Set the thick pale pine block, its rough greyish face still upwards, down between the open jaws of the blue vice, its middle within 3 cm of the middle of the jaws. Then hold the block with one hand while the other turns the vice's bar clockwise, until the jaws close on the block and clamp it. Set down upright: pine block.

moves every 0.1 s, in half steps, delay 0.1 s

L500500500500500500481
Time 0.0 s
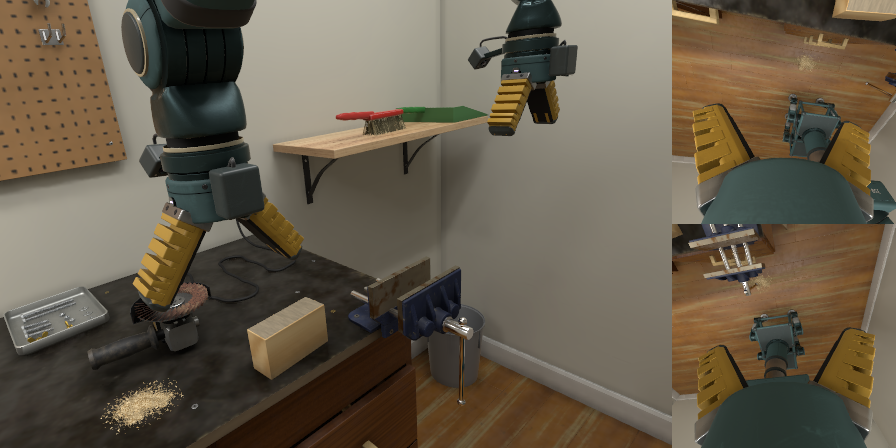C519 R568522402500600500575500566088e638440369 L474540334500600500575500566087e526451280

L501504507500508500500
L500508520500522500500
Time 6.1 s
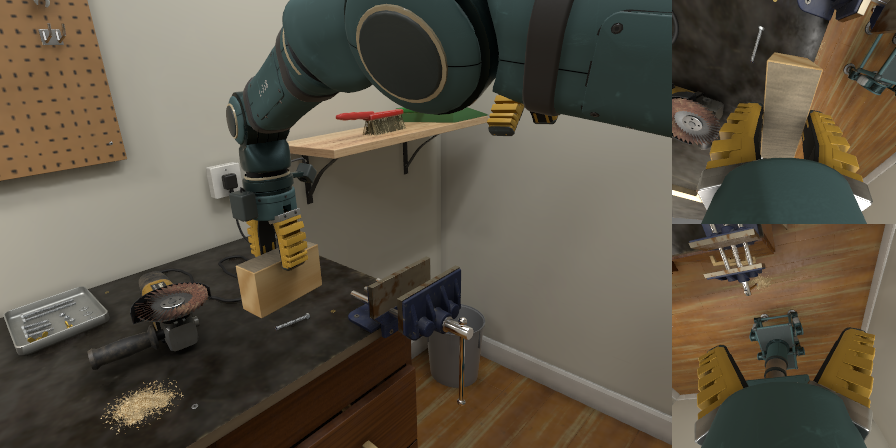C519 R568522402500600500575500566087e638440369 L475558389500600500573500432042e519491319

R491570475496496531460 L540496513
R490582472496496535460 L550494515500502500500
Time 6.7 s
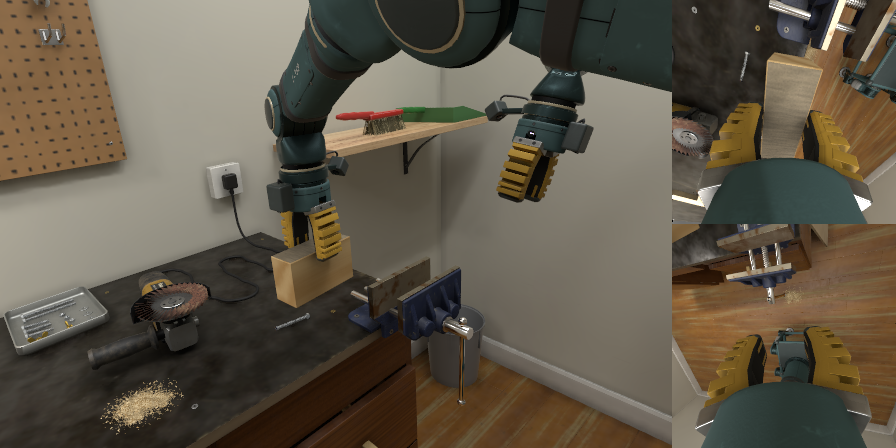C519 R565545394467594497570526567034e640444374 L489557393500600501571500430042e522484319

R490596474514512532500 L556496517
R489594476520514530500 L556496516501502498500
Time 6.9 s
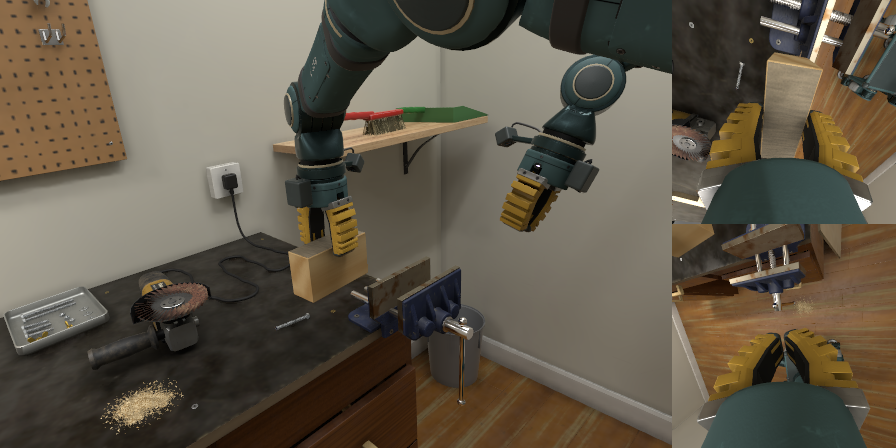C519 R563556392455589501568534565000e637447378 L495556395500600501570500429042e524482320

R490590478525514524500 L556496516501502498500e513488506
R493582486530514517500 L556498517501504498500e512492507
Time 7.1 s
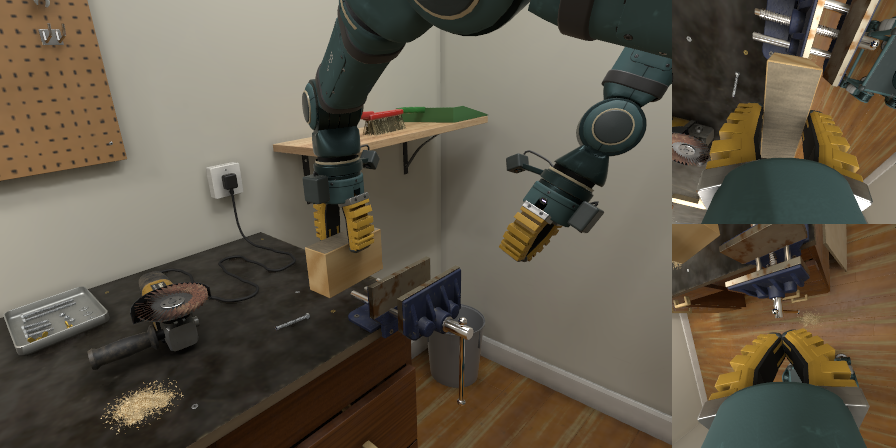C519 R562566389446583509567537564000e627450378 L501556397501600501570500428042e526480321

R495572491534514512500 L556498517e516490509
R494566493537512509500 L556496516500504500500
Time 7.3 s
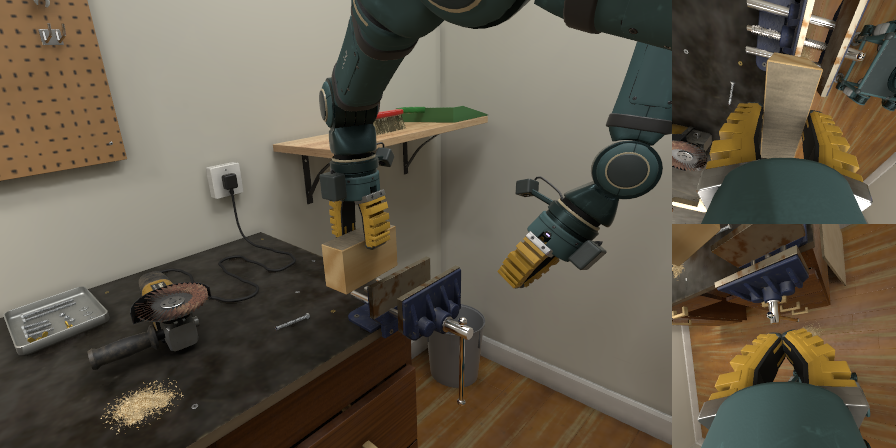C519 R561575387441578520568535564000e614456376 L507556399501600501569500428042e528479321

R496558494539510506500 L556498516
R497552497540508502500 L556500516500502500500
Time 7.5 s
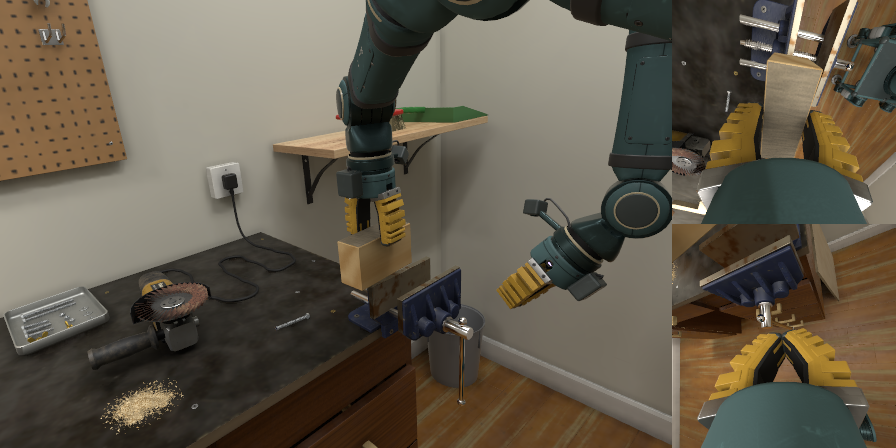C519 R560582386439573532570529565000e602463374 L513556401501600501568500427042e530478323

R496544498539508501500 L550502515501502498500
R496540500537508501500 L543502512501504498500
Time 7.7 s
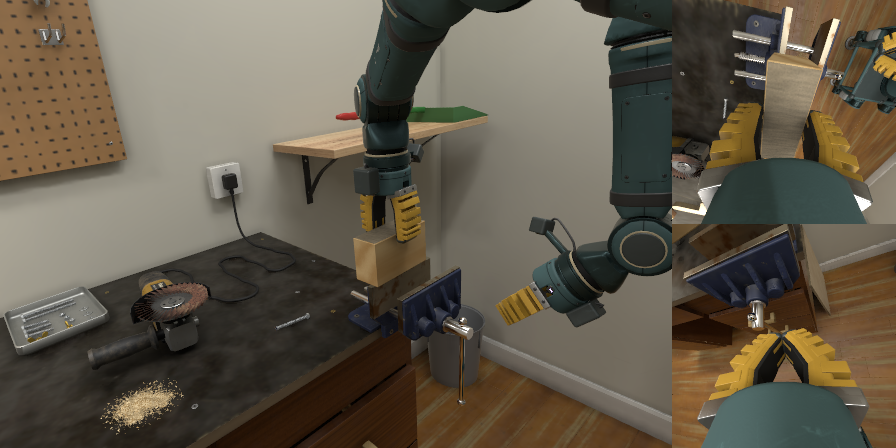C519 R560587386440566544571520567000e591470370 L519556402501600501568500426042e532477324

R498534499533506499500 L533502510
R498526499529506499500 L525504508500502500500
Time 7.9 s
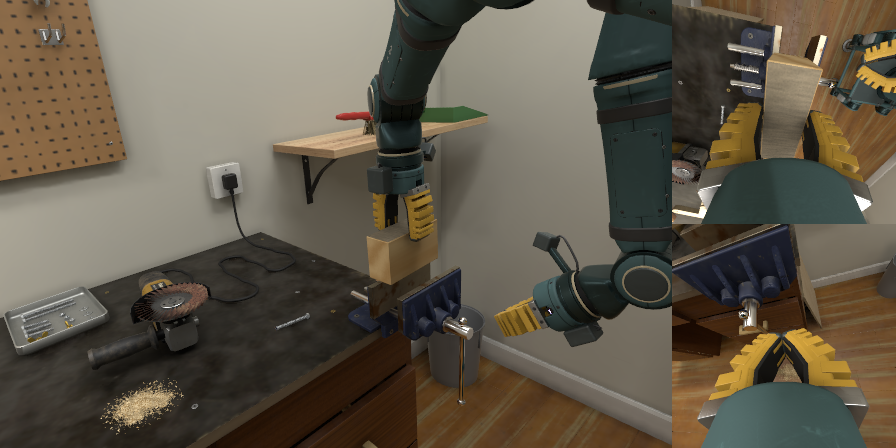C519 R560592386441560554573512567000e583478365 L524556404502600501567500425042e533476325

R500518500520504500500 L515504504
R500512500513502499500 L508504501
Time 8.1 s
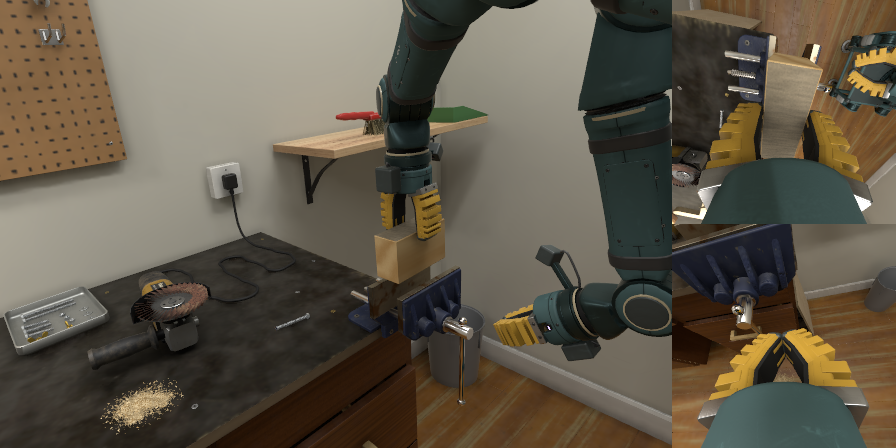C519 R560594386442554561574504567000e578484362 L527557405502600501566500425042e534476326

hold
hold
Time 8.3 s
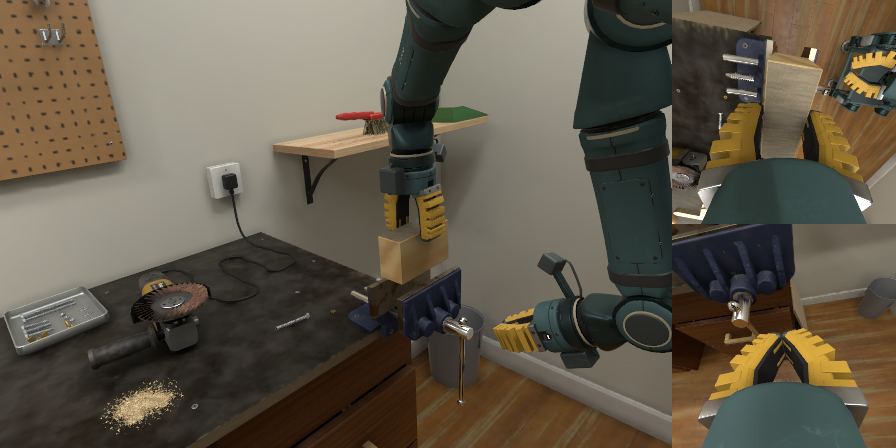C519 R560596386443550565575500566000e576488360 L528557405502600501566500425042e535476326

R500502500
hold
